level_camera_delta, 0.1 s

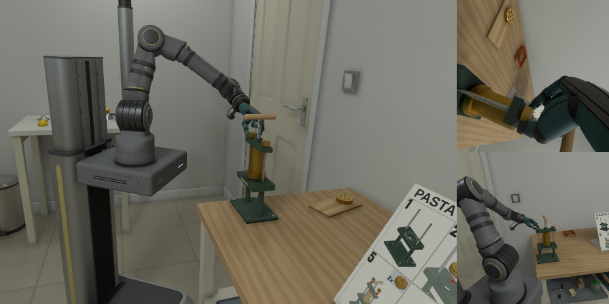R 91 252 1018, -13 61 -78, 98 -1 -17, 11, tips 11 23 104, 13 56 104, 5 38 53. Base. Camera 503, 1 30 95, 100 -5 0

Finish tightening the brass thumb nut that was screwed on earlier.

R501500500500521501489t509545471i511454467m500500500 B500500500
